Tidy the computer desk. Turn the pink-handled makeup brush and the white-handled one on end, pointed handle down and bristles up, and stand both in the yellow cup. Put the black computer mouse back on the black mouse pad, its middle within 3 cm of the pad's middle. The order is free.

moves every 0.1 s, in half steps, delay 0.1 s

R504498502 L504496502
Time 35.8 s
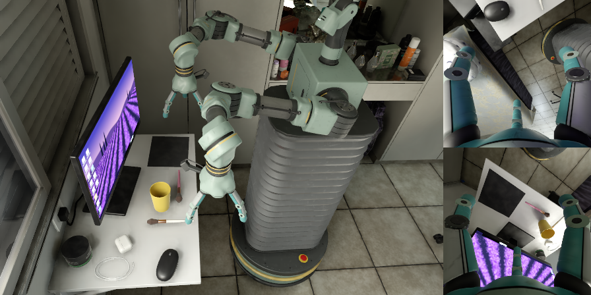C543 R477687500500600500509500400142t500418647i571541647m429541647e503633565 L508679384500600500490500600142t500582647i571459647m429459647e512639451

L502496501
L497496492496500503500
L489494477489500504500e497524488
L477490460481502507500e495540478
L465486443474504507500e495556464
L453484431469506509500e498566459
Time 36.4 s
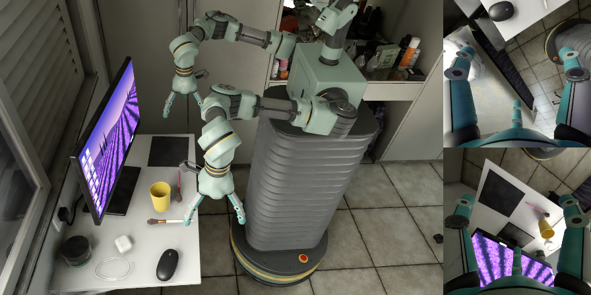C543 R477687500500600500509500400142t500418647i571541647m429541647e503633565 L506679381498600496490504599142t500582647i571459647m429459647e512642450

L444484426465512508500e500578449
Re500502496 L435488428462516506500e506592443
L427496436462524501500e511602436
L421510448461530497500e515604436
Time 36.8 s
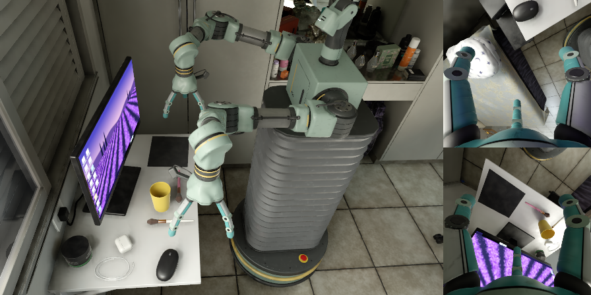C543 R477687500500600500509500400142t500418647i571541647m429541647e503634565 L498677369494597479495521598142t500582647i571459647m429459647e512652443

L420528463467536491500e524608436
L424548479471538486500e528604442
L433566492478538481500e533598445
L445578503484536479500e534590452
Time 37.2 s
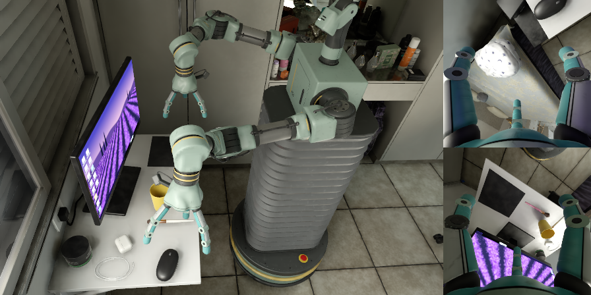C543 R477687500500600500509500400142t500418647i571541647m429541647e503633565 L485680361493592462512539591142t500582647i571459647m429459647e515668433

L458582509489532477500e534576457
L472578511493526479500e532564462
L484566510495520482500e526548470
L494546508497514488500e517530479
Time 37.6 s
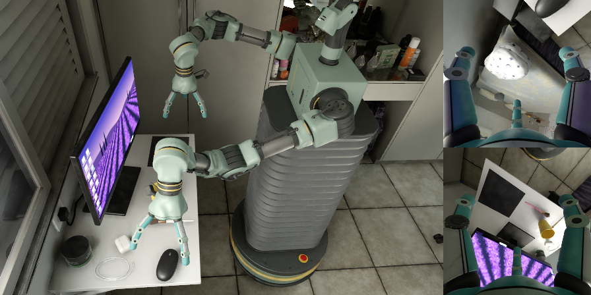C543 R477687500500600500509500400142t500418647i571541647m429541647e503633565 L477692361496590456533543584142t500582647i571459647m429459647e520682426

Le510516489
L500506504
hold
hold
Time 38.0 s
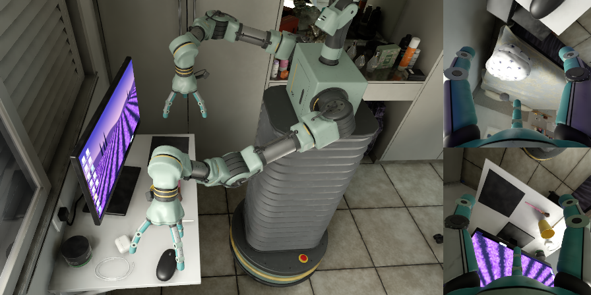C543 R477687500500600500509500400142t500418647i571541647m429541647e503633565 L476699362499589455541542581142t500582647i571459647m429459647e522686424

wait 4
L505494504
L506492505
hold
hold
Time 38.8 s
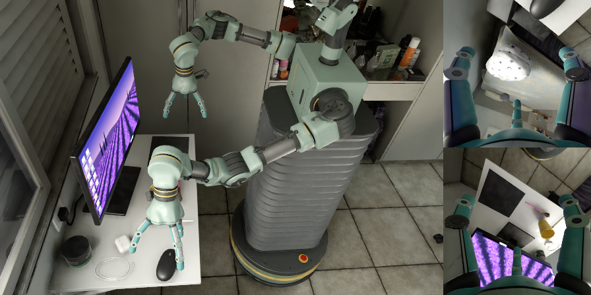C543 R477687500500600500509500400142t500418647i571541647m429541647e503633565 L476698362499589455541542581142t500582647i571459647m429459647e522686424

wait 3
L498492504499502502500
L490488502498504504500
L478480500497510507500e504490478
L467474500495514511500e509490467
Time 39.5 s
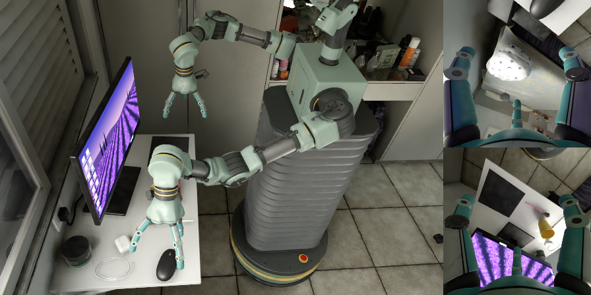C543 R477687500500600500509500400142t500418647i571541647m429541647e503633565 L475698362498589455541542581142t500582647i571459647m429459647e522686425

L455470501495520515500e515490456
L448468506495524515500e516486452
L444472511497528516500e520486445
L442478519498532514500e523486442
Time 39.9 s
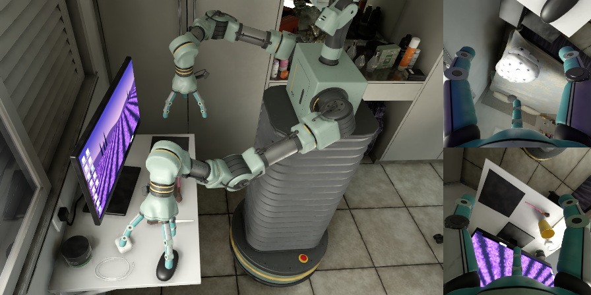C543 R477687500500600500509500400142t500418647i571541647m429541647e503633565 L468694362488587453545547576142t500582647i571459647m429459647e524685419

L446490525501534512500e529486436
L452504530504536506500e535484432
L465522536508536502500e537482429
L479540539513534495500e540482431
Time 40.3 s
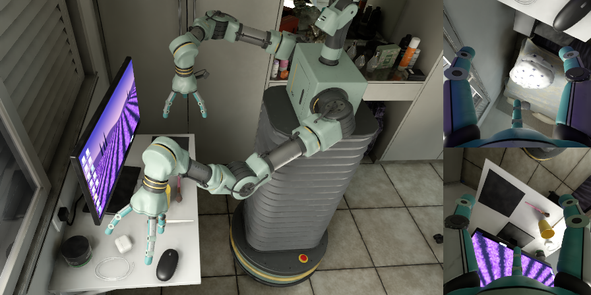C543 R477687500500600500509500400142t500418647i571541647m429541647e503633565 L459692365475586455555551567142t500582647i571459647m429459647e528683410

L497558539519530489500e544482432
L514572536523526484500e545482435
L532580531527520482500e543482439
L545586526530514479500e543482443
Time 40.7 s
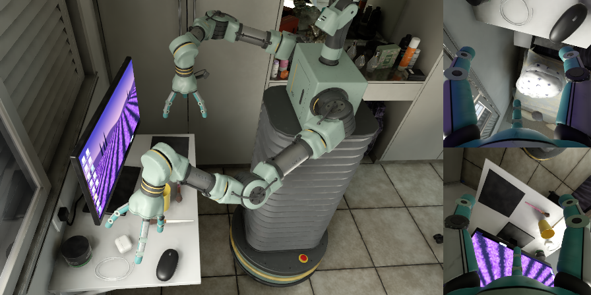C543 R477687500500600500509500400142t500418647i571541647m429541647e503633565 L456700371472590467568543560142t500582647i571459647m429459647e534680399

L556584523531508477500e541484451
L563580517529504476500e536484457
L565570513527500477500e533486465
L562560510523496480500e525490472
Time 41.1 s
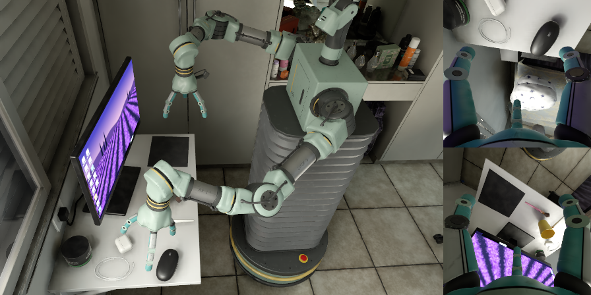C543 R477687500500600500509500400142t500418647i571541647m429541647e503633565 L463714375481597483575525561142t500582647i571459647m429459647e542678390

L552546507519496483500e520492481
L541532507515496487500e512494488
L527518504511496492500e507494495
L515508505506498496500
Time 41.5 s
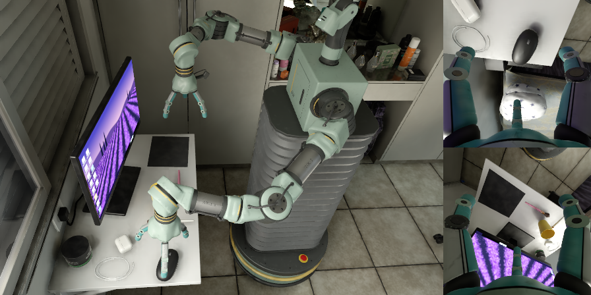C543 R477687500500600500509500400142t500418647i571541647m429541647e503633565 L472723376492599493576511564142t500582647i571459647m429459647e547677385

hold
hold
hold
R516496521 L504502502500498500500t500495500i496503500m504503500
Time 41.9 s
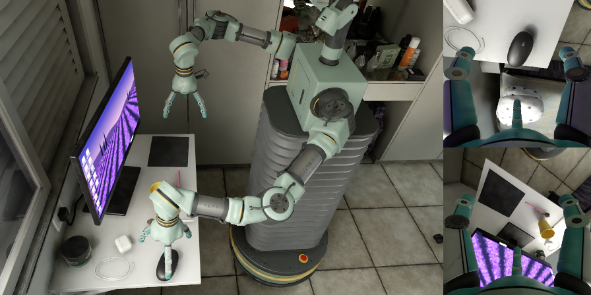C543 R477687500500600500509500400142t500418647i571541647m429541647e503633565 L474725376493600496576508565142t500582647i571459647m429459647e548676385

R533496543 L505512503t500488500i489506500m511506500
R552498567 L507526503500494500500t500488500i490506500m510506500
R564498584 L508536506499492502500t500490500i490505500m509505500
R574498596 L508540506499492502500t500494500i490505500m509505500
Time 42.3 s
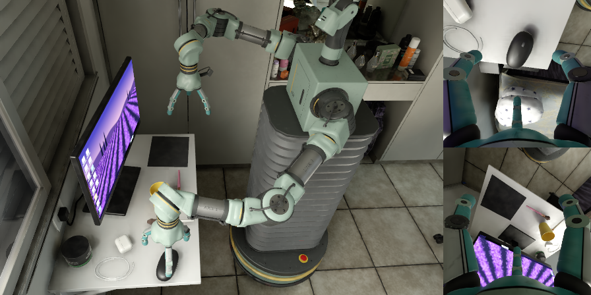C543 R482687506500600500509500400142t500418647i571541647m429541647e504633571 L474728376494600496574507566124t500570647i561465647m439465647e548677385

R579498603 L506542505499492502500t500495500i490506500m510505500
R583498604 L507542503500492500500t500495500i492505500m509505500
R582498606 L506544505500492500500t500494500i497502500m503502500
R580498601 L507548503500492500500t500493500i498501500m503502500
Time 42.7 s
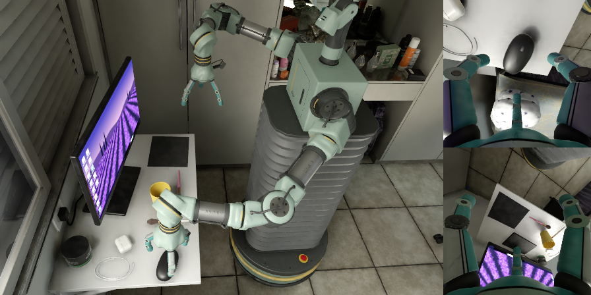C543 R494687521500600500509500400142t500418647i571541647m429541647e507634588 L475735376493600496571508570104t500563647i550471647m450471647e549681385

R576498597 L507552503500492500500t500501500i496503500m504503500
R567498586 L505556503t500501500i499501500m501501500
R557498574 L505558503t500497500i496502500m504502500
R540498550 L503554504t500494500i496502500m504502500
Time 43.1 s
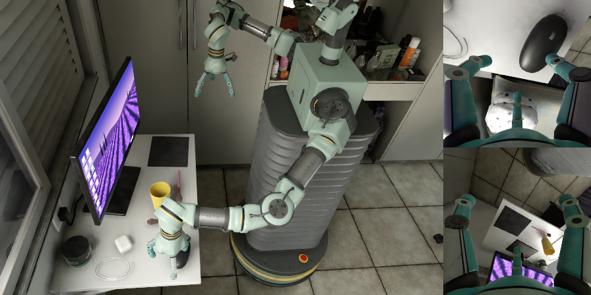C543 R505687536500600500509500400142t500418647i571541647m429541647e513636604 L476743377494600496568507573099t500561647i548473647m452473647e550685386

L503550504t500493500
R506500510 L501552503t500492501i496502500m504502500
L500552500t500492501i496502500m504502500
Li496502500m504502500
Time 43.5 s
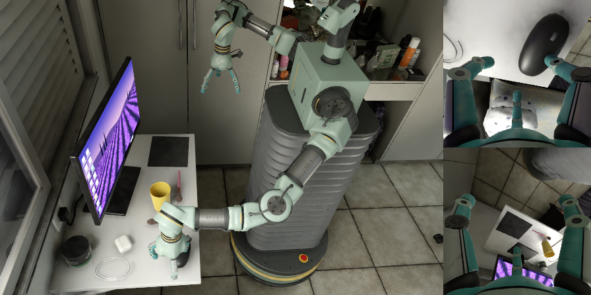C543 R510686542500600500509500400142t500418647i571541647m429541647e516636610 L476745377495600499569504572091t500559645i544475647m456475647e548686388

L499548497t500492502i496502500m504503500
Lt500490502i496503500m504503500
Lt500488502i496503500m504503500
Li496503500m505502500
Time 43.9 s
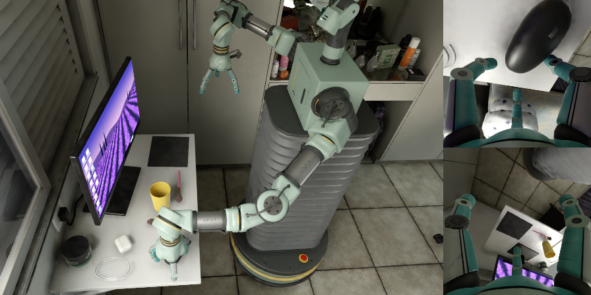C543 R508687541500600500509500400142t500418647i571541647m429541647e516636610 L476751377497600499569503572081t500554646i539477647m461478647e547687390

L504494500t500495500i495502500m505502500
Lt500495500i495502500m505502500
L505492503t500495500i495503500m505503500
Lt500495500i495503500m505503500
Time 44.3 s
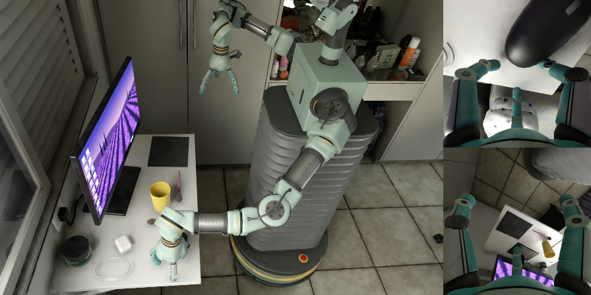C543 R509687541500600500510500400142t500418647i571541647m429541647e516636610 L476752377494600496568507573068t500547647i534480647m466480647e549689388

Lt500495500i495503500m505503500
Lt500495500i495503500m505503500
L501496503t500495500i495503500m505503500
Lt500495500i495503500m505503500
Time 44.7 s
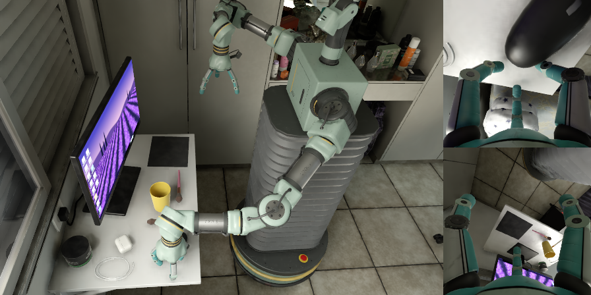C543 R508687540500600500509500400142t500418647i571541647m429541647e516636610 L475752377494600496568507573056t500542647i529483647m472483647e549689389

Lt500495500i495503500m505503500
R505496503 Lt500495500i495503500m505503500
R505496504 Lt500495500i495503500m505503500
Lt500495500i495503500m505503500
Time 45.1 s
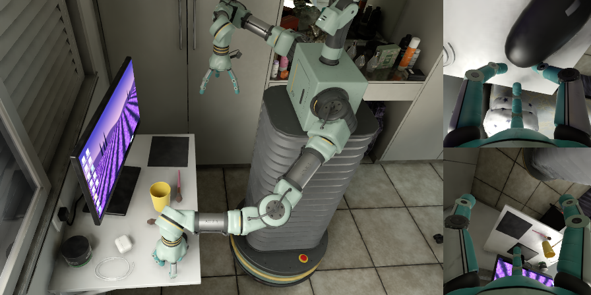C543 R509687541500600500509500400142t500418647i571541647m429541647e516636610 L475752377494600496568508573043t500536647i523487647m477487647e550689388

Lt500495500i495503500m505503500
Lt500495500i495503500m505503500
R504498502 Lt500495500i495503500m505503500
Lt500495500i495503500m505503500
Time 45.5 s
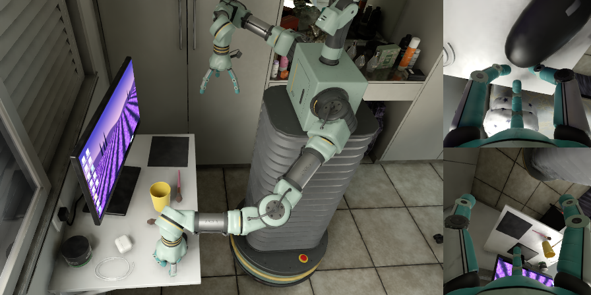C543 R509686541500600500509500400142t500418647i571541647m429541647e516636610 L475752377494600496568508573030t500529647i517490647m483490647e550689388

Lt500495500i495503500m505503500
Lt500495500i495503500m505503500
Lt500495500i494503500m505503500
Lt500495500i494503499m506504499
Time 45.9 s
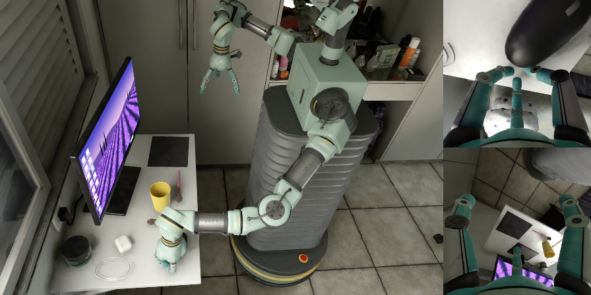C543 R509686541500600500509500400142t500418647i571541647m429541647e516636610 L475752377494600496568508573018t500523647i512493647m489493647e550689388

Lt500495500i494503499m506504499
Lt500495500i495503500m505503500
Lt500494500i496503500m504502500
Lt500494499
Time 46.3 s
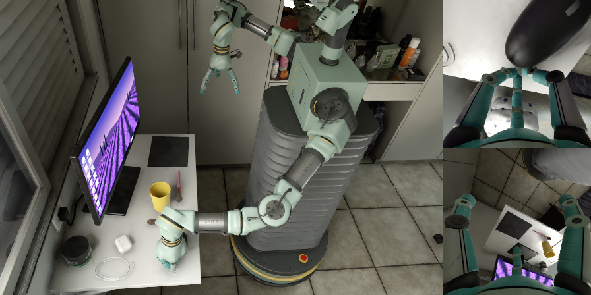C543 R509686541500600500509500400142t500418647i571541647m429541647e516636610 L475752377494600496568508573006t500517647i507496648m493497648e550689388

L504494502t500499500i506496499m494496499
L504486502t500509500i514491499m486491499
L504472502t500518500i520487499m479487499
L504458502t500524500i524486500m476485500
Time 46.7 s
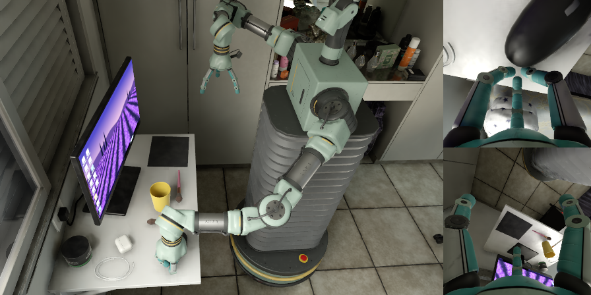C543 R509686541500600500509500400142t500418647i571541647m429541647e516636610 L476752377494600496568507573017t500519647i514492647m486492647e550689388

L504446502t500527500i525485500m475485500
L504442502t500527500i525486500m475486500
L503440504500502500500t500499499i501500499m499500499
L504442506500506500500t500499499i501500499m499500499
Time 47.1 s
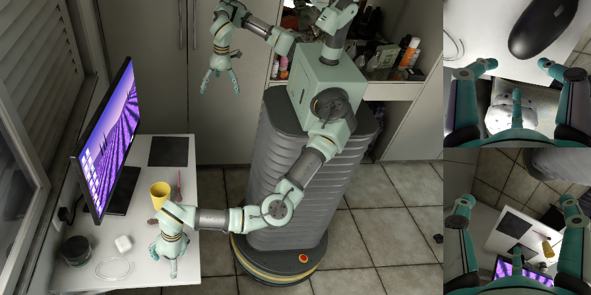C543 R509686541500600500509500400142t500418647i571541647m429541647e516636610 L476744377494600496568508573082t500551647i542476647m458476647e550686387

L504446511500508500500t500504499i504497499m496497499
L505452513500510500500t500519500i516490500m484491500
L507456517500510500500i515491500m485491500
L507460521500510500500
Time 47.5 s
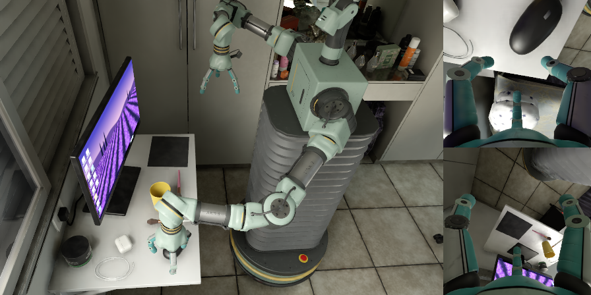C543 R509686541500600500509500400142t500418647i571541647m429541647e516636610 L476736378493600496571508570096t500557647i548472647m452472647e550683385

L509462527500510500500
L508466533500512500500
L509470536500512500500
L512476539500514500500
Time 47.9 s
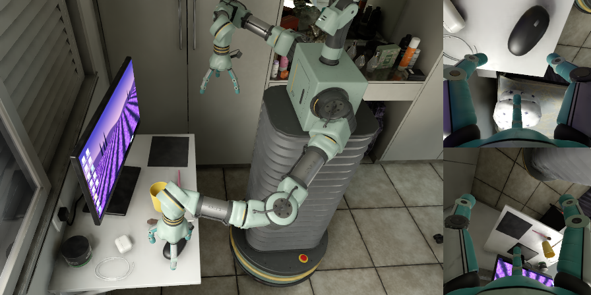C543 R509686541500600500509500400142t500418647i571541647m429541647e516636610 L477731382493600496575508565109t500563647i554469647m446469647e551681383

L512482539500514500500
L513490542500514500500
L511500541498514499500
L510510538498514499500
